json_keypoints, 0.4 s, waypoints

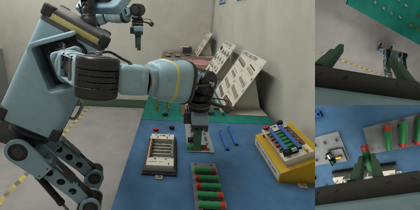R 470 -431 872, 3 6 -100, -22 -97 -7, 17. L 365 446 1071, 0 0 -100, 0 -100 0, 110. Base. Camera 220 -1155 1257, 16 93 -32, 99 -16 2
{"right": {"points": [465.8, -438.4, 991.4, 474.1, -413.0, 873.0, 465.9, -449.1, 870.5]}, "left": {"points": [365.3, 446.3, 1191.1, 365.1, 381.3, 1071.1, 365.1, 511.3, 1071.1]}, "base": [0.0, 0.0, 0.000]}

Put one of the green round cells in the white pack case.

{"right": {"points": [391.6, -382.4, 992.7, 411.8, -334.5, 883.4, 406.0, -363.6, 874.0]}, "left": {"points": [365.1, 446.2, 1191.1, 364.9, 381.2, 1071.1, 364.9, 511.2, 1071.2]}, "base": [0.0, -0.2, 0.000]}
